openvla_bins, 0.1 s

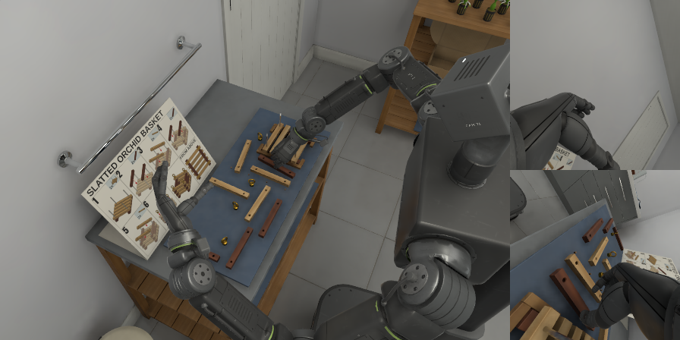R 85 -31 1445, -30 29 91, -58 70 -42, 20, tips 13 16 105, 13 62 105, 5 36 62, -8 34 55, -18 33 50. L -138 13 849, 37 -82 43, 90 43 5, 81, tips 13 10 103, 18 -89 104, 3 -89 105, -11 -90 102, -24 -88 86. Base. Camera 1195, 0 -60 -80

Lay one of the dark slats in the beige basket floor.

128 128 128 128 128 128 52 128 130 128 128 127 128 128 128 128 128 128 128 128 128 128 128 128 128 128 128 128 255 128 128 128 128 128 128 128 128 128 128 128 128 128 128 128 128 128 128
